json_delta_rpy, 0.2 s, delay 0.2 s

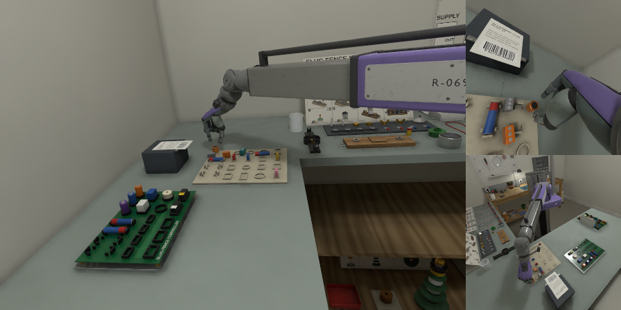R 817 -416 57, 0 0 -100, 96 -29 0, 14, tips 15 25 122, 15 70 123, 6 36 87, -8 31 78, -18 32 70. Base. Camera 380 432 376, 37 -85 -38, -93 -36 -10

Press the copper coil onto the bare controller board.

{"arm": {"position": {"x": 0.8, "y": 1.7, "z": -11.2}}}
